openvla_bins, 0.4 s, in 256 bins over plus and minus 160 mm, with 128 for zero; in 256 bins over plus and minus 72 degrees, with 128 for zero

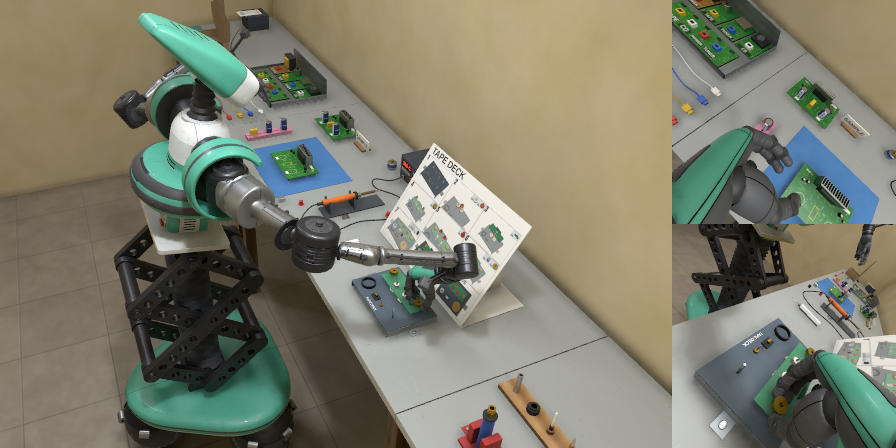R 201 190 1510, -3 80 60, -60 -49 63, 17, tips 15 27 124, 24 59 126, 6 59 125, -10 40 66, -22 39 59. L -243 -431 2078, 58 81 -5, -20 8 -98, 32, tips 15 -24 124, 24 -70 125, 6 -70 125, -10 -40 66, -21 -39 60. Base. Camera 1096, 2 -80 -60

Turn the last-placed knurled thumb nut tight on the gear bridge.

127 128 128 127 153 146 1 129 136 125 127 123 126 128 124 126 128 128 125 129 128 126 128 128 128 128 128 128 84 128 128 128 128 128 128 128 128 128 128 128 128 128 128 128 128 128 128
